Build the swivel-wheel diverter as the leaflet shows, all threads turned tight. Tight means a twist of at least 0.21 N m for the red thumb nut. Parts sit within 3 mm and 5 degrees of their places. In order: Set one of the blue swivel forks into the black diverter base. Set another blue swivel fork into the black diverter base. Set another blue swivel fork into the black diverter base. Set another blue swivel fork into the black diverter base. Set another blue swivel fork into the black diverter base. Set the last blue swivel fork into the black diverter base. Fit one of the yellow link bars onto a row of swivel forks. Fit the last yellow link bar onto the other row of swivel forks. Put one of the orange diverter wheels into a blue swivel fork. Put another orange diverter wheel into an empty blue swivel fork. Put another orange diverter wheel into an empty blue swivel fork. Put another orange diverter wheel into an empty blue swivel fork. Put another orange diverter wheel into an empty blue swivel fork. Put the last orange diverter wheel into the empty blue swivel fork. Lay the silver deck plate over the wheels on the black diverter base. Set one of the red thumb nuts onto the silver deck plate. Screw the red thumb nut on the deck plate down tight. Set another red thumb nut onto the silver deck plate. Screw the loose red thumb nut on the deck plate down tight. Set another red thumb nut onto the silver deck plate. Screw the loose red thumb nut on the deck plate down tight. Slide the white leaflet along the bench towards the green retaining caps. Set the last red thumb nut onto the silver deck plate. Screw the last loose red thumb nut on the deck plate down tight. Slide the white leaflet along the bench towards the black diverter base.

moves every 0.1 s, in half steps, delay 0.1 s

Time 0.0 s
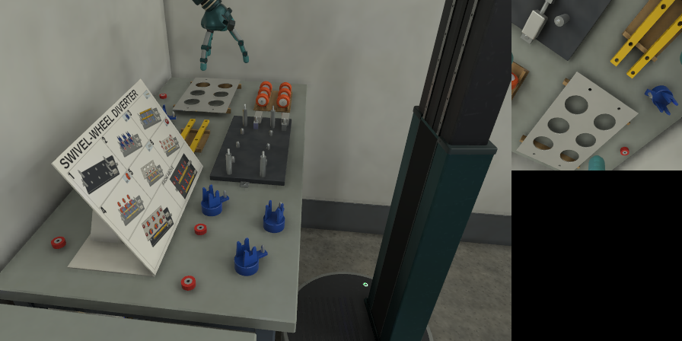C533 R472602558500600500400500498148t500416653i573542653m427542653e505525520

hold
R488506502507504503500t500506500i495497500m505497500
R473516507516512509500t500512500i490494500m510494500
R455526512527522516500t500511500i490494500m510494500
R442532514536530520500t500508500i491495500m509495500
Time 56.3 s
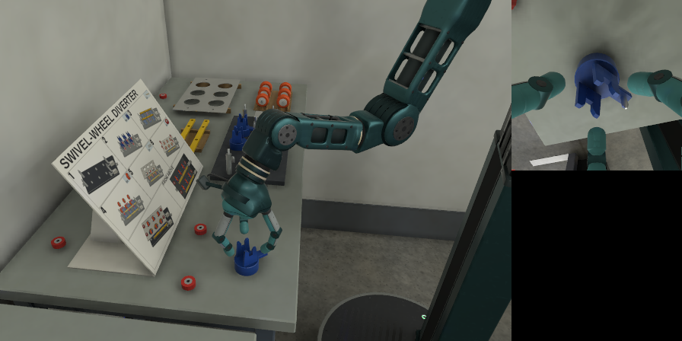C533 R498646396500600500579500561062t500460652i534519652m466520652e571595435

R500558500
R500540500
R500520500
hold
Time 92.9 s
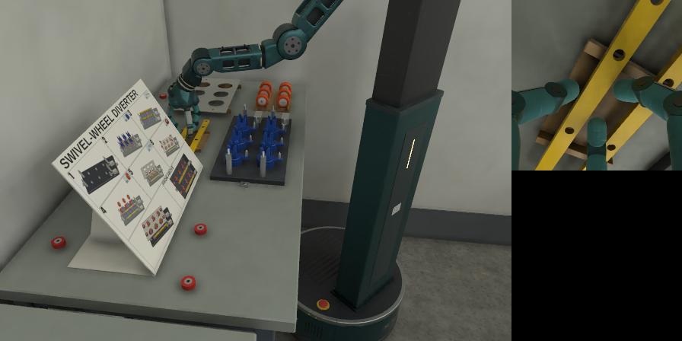C533 R445656538500600501599500488036t500473652i522513653m477513652e526585546

hold
hold
Rt500508502
hold
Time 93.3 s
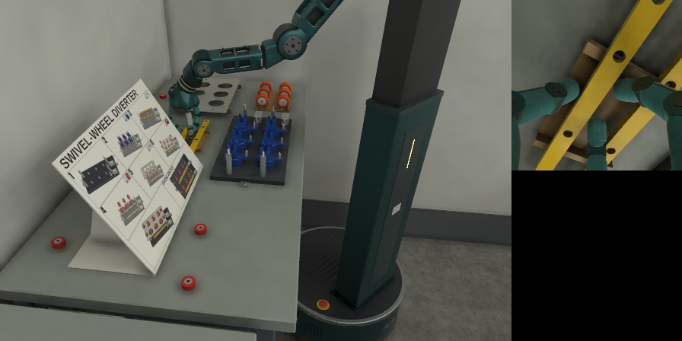C533 R445657538500600501599500488035t500474653i522513653m477513652e526585546

Rt500510501
Rt500513498
Rt500514497
R500500500t500517494
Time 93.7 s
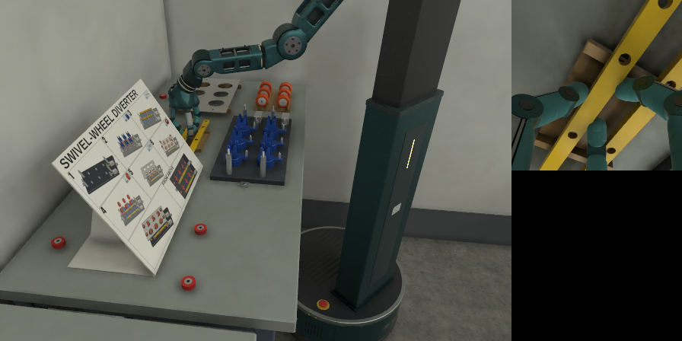C533 R445657538500600501599500488030t500483655i523513653m477514652e526585546

Rt500520491m501499500
Rt500523487i498499499m502499500
Rt500524487m503499500
Rt500524486i497499499m504499499
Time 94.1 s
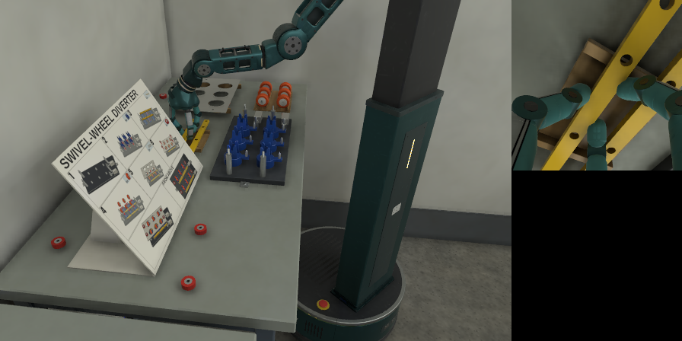C533 R445657538500600501599500488030t500485655i524514653m476514653e526585546

hold
hold
R500480500
R500460500
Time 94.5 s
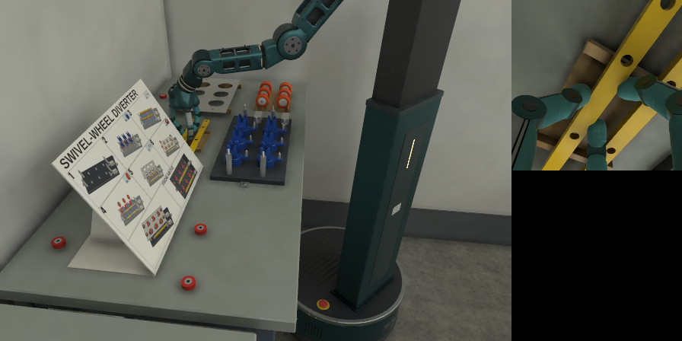C533 R445657538500600501599500488030t500485655i524514653m476514653e526585546

R498450500
R500456500
R500472500
hold
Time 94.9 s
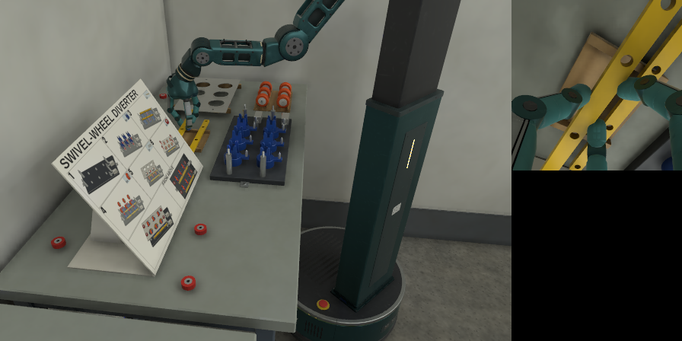C533 R444647538500600501599500488030t500485655i524514653m476514653e527586546

R500498500
hold
R502494500
R508468499
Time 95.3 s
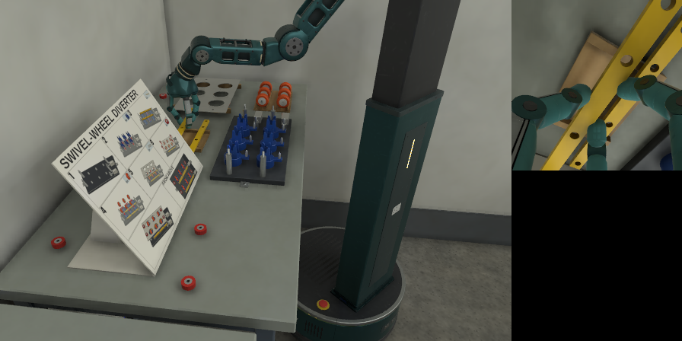C533 R444647538500600501599500488030t500485655i524514653m476514653e527586546

R520438497
R547430492
R577440487
R599462483
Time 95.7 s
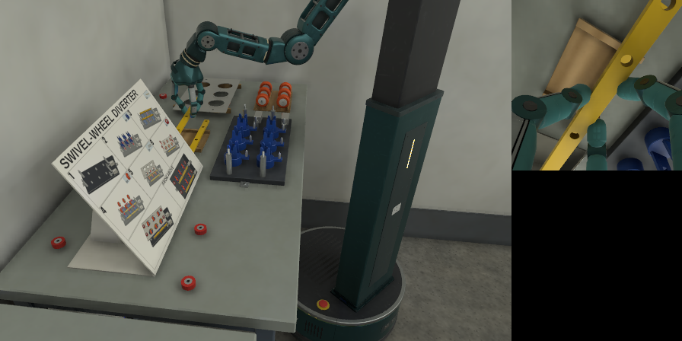C533 R451635537500600501599500488030t500486654i524514653m476514653e531589546

R608480481
R612492481
R610494481500500498500
R610494481
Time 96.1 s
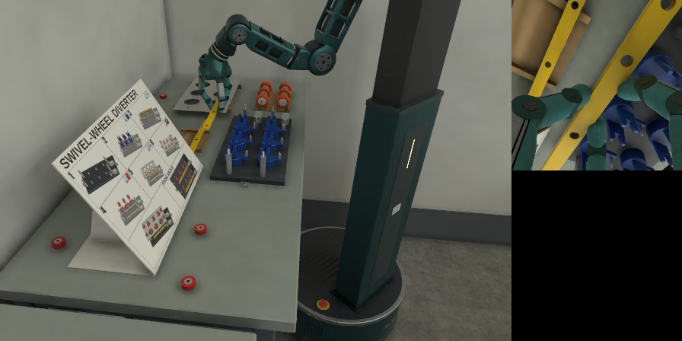C533 R474631533499600501599501488030t500486654i524514653m476514653e548597547

R612494481
R612494481
R612494481
R612496481
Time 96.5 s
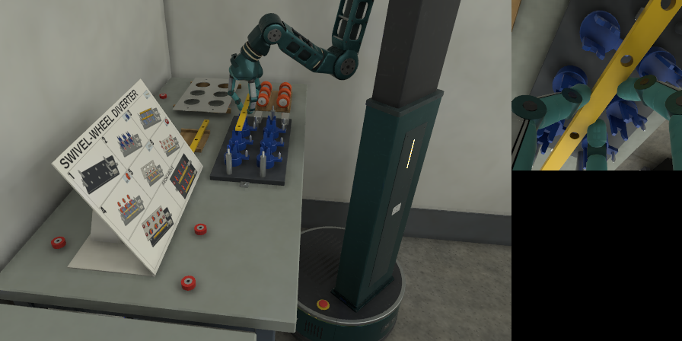C533 R497629529499600500599501488030t500486654i524514653m476514653e566602550

R608502481
R595528484
R577554487
R547564492
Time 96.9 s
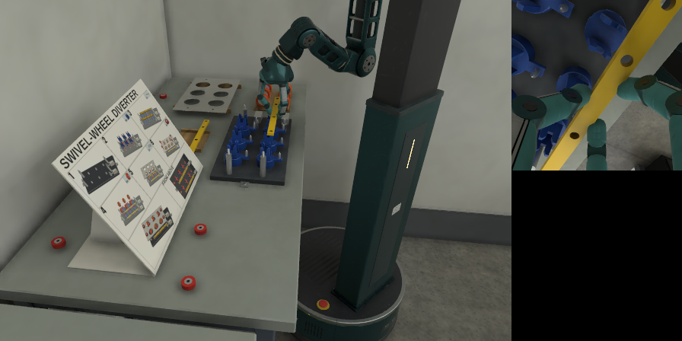C533 R518633525500600501599501488030t500486654i524514653m476514653e582603558

R522558496
R506536497
R500514498498500500500
hold
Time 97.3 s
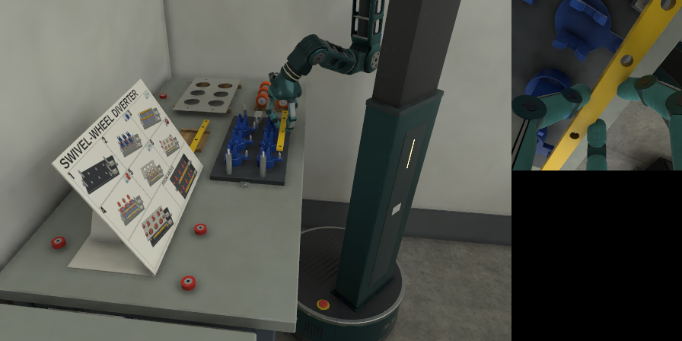C533 R523642524500600501599500488030t500486654i524514653m476514653e588602564

hold
R501510504
R501522504
R501526504
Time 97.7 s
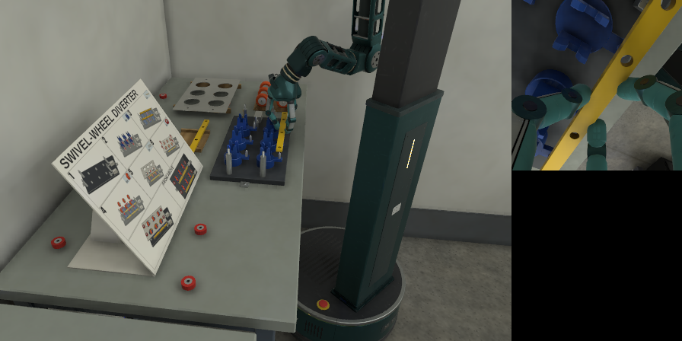C533 R522644525500600500599500488030t500486654i524514653m476514653e588601565

R500524502
R500524500
R500522500
R500514502
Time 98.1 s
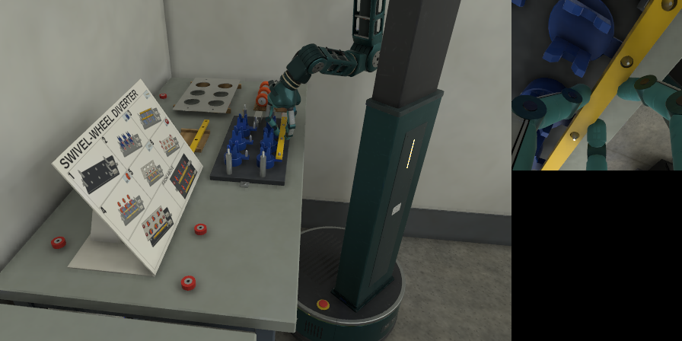C533 R523649525500600500599500488030t500486654i524514653m475514653e589601565

R500504502500500500500
hold
hold
Rt500491499i499499499m501499499
Rt500492498i498499499m502499499
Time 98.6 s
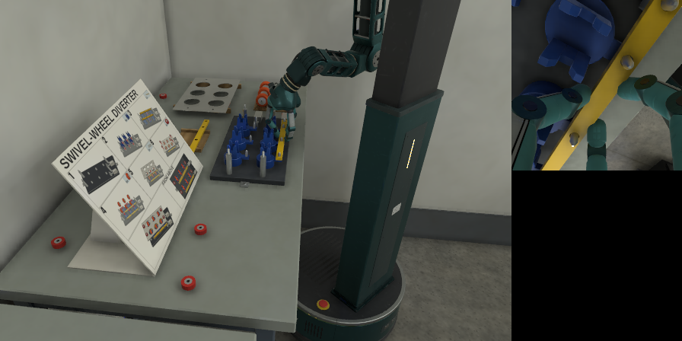C533 R523651525500600500599500488031t500486654i525514653m475514653e590601566

Rt500492498i498499499
R498500500t500491498i498499499m503499500
Rt500489501
Rt500493502
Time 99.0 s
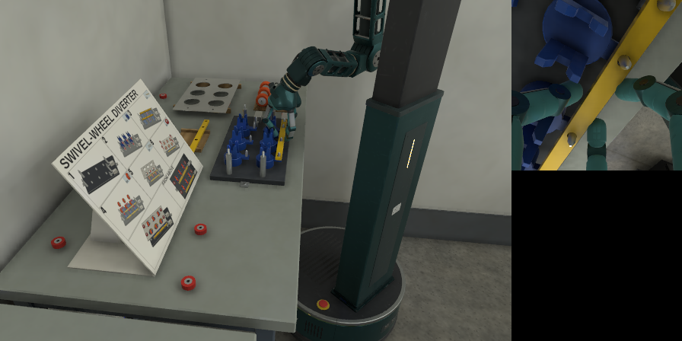C533 R523651525500600500599500488036t500475652i523513652m476514652e590601566

Ri499500500
hold
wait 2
R498496500
R498490500
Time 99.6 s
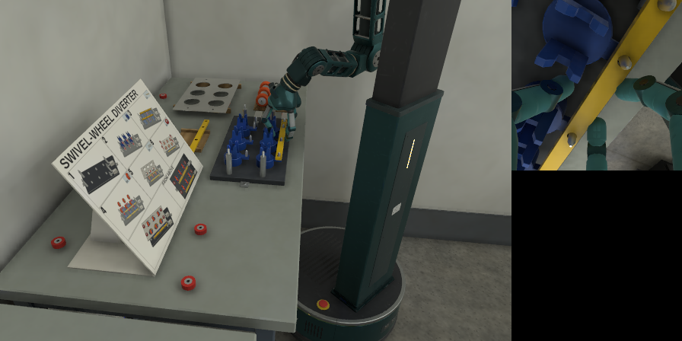C533 R523651525500600500599500488040t500468654i523513652m477513653e590601566

R498474498
R494454499i501500500m499500500
R474438504
R451434508t500502499
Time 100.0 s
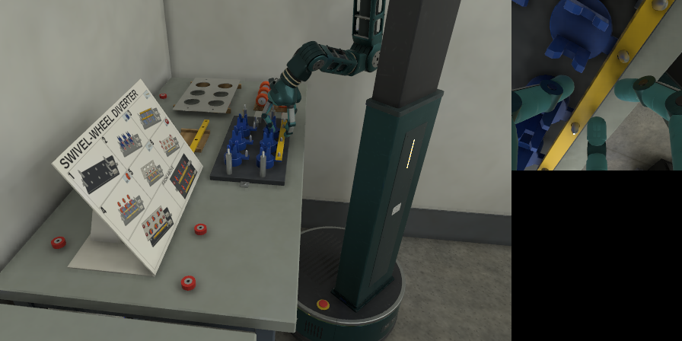C533 R522645525500600500599500488039t500468654i523513652m478513653e589601565

R423454513t500503499
R401480517t500503499
R390496519t500502499
R390498519
